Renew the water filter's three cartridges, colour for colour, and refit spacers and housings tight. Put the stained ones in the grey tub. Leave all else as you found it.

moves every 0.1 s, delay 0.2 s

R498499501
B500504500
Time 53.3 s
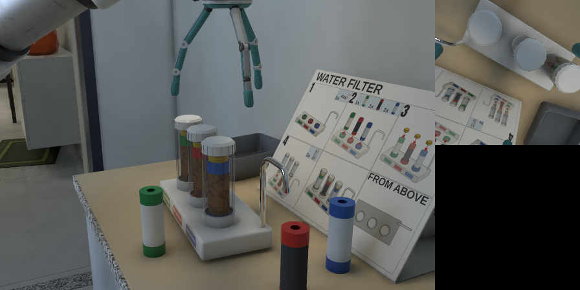C517 R503539457500600500466500594175t500404700i583548700m417548700e486481369

B499515500
B497529500
B495543500
B495553499
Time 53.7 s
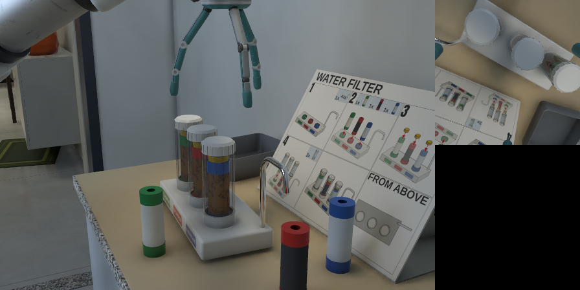C517 R502539461499600501466499594175t500404700i583548700m417548700e484480375

B494559499
B494560500
R500499498 B494556500
B495549500
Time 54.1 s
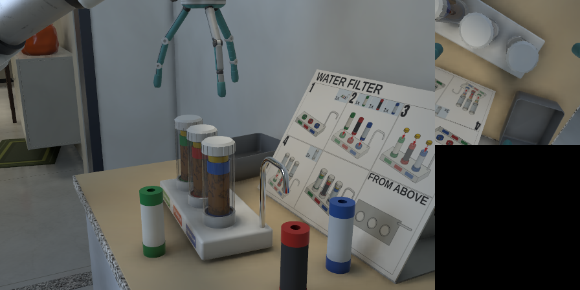C517 R491539483500600500466500594175t500404700i583548700m417548700e476480393

B496540500
B497528500
B499514500
hold
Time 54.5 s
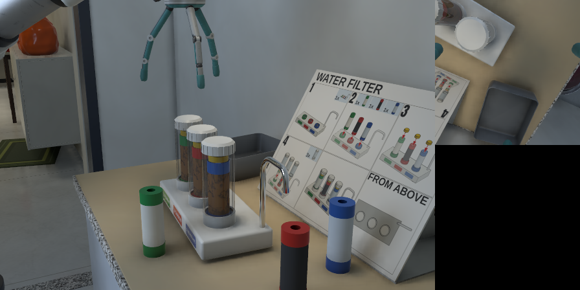C517 R482539503500600500466500594175t500404700i583548700m417548700e465481412

hold
hold
hold
hold
